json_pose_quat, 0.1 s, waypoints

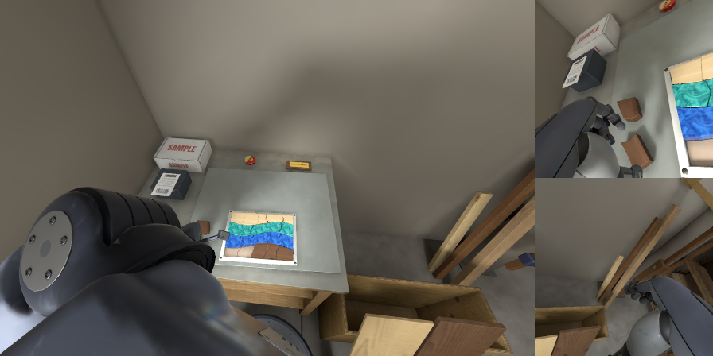R 486 -363 438, 0 0 -100, 100 0 0, 96, tips 15 -12 123, 21 106 124, 4 106 125, -13 107 122, -28 104 102. L 176 395 67, 0 -1 -100, -48 -88 1, 35, tips 15 -12 124, 15 -81 125, 6 -44 74, -10 -40 66, -21 -39 60. Head 40 50. Camera 108 49 736, 49 41 -77, 64 -77 0
{"right": {"position": [0.486, -0.363, 0.438], "rotation": [0.000, 0.707, 0.707, 0.000], "gripper": 0.096, "thumb": [0.015, -0.012, 0.123], "index": [0.021, 0.106, 0.124], "middle": [0.004, 0.106, 0.125], "ring": [-0.013, 0.107, 0.122], "little": [-0.028, 0.104, 0.102]}, "left": {"position": [0.176, 0.395, 0.067], "rotation": [0.004, 0.969, -0.246, 0.003], "gripper": 0.035, "thumb": [0.015, -0.012, 0.124], "index": [0.015, -0.081, 0.125], "middle": [0.006, -0.044, 0.074], "ring": [-0.010, -0.040, 0.066], "little": [-0.021, -0.039, 0.060]}, "head": [0.699, 0.873]}

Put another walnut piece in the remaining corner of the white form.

{"right": {"position": [0.488, -0.363, 0.438]}, "left": {"position": [0.171, 0.399, 0.064], "rotation": [0.001, 0.979, -0.206, 0.000], "gripper": 0.034, "thumb": [0.015, -0.013, 0.124], "index": [0.015, -0.080, 0.125], "little": [-0.021, -0.039, 0.059]}, "head": [0.692, 0.873]}
